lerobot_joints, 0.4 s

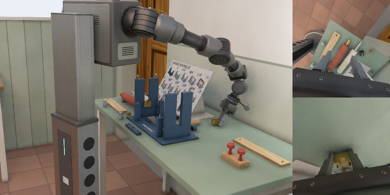R joints 71 30 -116 39 -66 36 -31, 522 -389 17, -28 30 -91, -72 -69 -1, 42. L joints 124 49 -121 129 -73 14 74, 418 332 320, 0 0 -100, 100 -3 0, 54. Torso joints 840. Base. Camera -909 -1165 582, 71 65 -27, 68 -73 3
{"right_j1.pos": 71.5, "right_j2.pos": 29.8, "right_j3.pos": -116.1, "right_j4.pos": 39.3, "right_j5.pos": -66.3, "right_j6.pos": 36.5, "right_j7.pos": -31.1, "right_grip.pos": 38, "left_j1.pos": 123.8, "left_j2.pos": 49.5, "left_j3.pos": -120.9, "left_j4.pos": 128.9, "left_j5.pos": -73.4, "left_j6.pos": 14.0, "left_j7.pos": 73.6, "left_grip.pos": 49, "t1.pos": 840.0, "forward.pos": 0.0, "left.pos": 0.0, "turn_left.pos": 0.0}

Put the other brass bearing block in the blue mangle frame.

{"right_j1.pos": 72.9, "right_j2.pos": 34.0, "right_j3.pos": -111.0, "right_j4.pos": 47.3, "right_j5.pos": -68.0, "right_j6.pos": 30.5, "right_j7.pos": -27.3, "right_grip.pos": 26, "left_j1.pos": 123.9, "left_j2.pos": 49.5, "left_j3.pos": -120.9, "left_j4.pos": 129.2, "left_j5.pos": -73.5, "left_j6.pos": 14.0, "left_j7.pos": 73.8, "left_grip.pos": 49, "t1.pos": 839.9, "forward.pos": 0.0, "left.pos": 0.0, "turn_left.pos": 0.0}
